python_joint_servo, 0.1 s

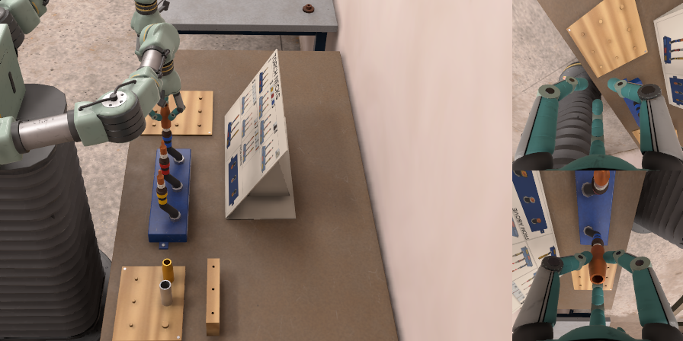R joints 100 -2 -91 81 -114 108 76, 466 101 219, -1 1 -100, -89 47 1, 21, tips 0 -17 145, 15 9 146, -17 10 146. L joints 108 64 -95 117 -118 118 14, 413 329 245, 0 0 -100, 100 0 0, 35, tips 0 26 146, 22 -13 146, -22 -13 146. Torso joints 330. Base. Camera 627 -1221 1375, 5 69 -72, 100 -3 3
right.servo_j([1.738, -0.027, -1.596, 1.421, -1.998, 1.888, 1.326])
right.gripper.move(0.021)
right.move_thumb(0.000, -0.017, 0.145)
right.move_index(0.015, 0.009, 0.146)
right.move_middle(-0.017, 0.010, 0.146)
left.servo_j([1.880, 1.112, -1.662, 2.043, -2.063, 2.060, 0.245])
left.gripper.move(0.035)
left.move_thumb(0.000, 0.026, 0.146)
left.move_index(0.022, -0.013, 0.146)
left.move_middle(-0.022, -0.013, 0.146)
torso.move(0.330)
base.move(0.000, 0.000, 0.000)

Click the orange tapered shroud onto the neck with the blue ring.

right.servo_j([1.700, -0.025, -1.549, 1.431, -2.073, 1.942, 1.705])
right.gripper.move(0.006)
right.move_thumb(0.000, -0.005, 0.139)
right.move_index(-0.004, 0.002, 0.135)
right.move_middle(0.001, 0.001, 0.136)
left.move_thumb(0.000, 0.025, 0.146)
left.move_index(0.022, -0.012, 0.146)
left.move_middle(-0.023, -0.012, 0.146)
